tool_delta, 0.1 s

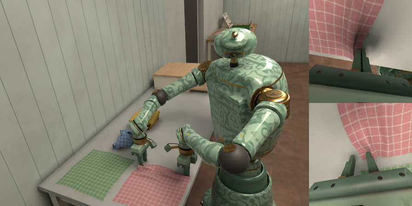R -130 760 916, 0 100 -2, -44 -2 -90, 30. L 77 763 815, -2 100 -2, 46 3 89, 2. Base. Camera 1558, -4 43 90, 100 9 0

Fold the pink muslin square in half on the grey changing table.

R501501498500500499504 L500500502500500500503
